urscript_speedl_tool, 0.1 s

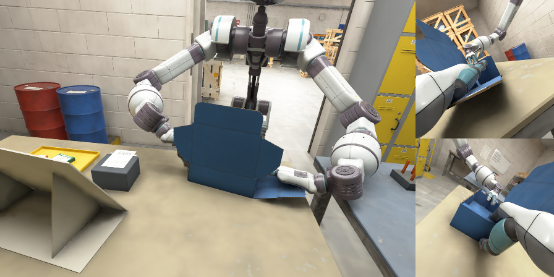R -25 470 706, 26 96 -10, 91 -28 -31, 9, tips 22 46 151, 30 75 153, 6 76 153. L 253 516 639, -46 86 23, 83 51 -24, 35, tips 74 -128 92, 37 -177 120, 6 -190 125. Base. Camera 498, 3 44 90, 100 -6 0

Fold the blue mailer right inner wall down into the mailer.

speedl(in_tool([-0.001, 0.008, 0.002, 0.39, 0.00, 0.00]), a=5) # right
rq_move(255) # right
set_thumb([0.006, 0.012, -0.003]) # right
set_index([-0.003, -0.012, -0.003]) # right
set_middle([0.000, 0.000, 0.000]) # right
speedl(in_tool([0.000, 0.000, 0.000, 0.00, 0.00, 0.00]), a=5) # left
rq_move(212) # left
set_thumb([0.000, 0.000, 0.000]) # left
set_index([0.000, 0.000, 0.000]) # left
set_middle([0.000, 0.000, 0.000]) # left
set_base([0.000, 0.000, 0.00])
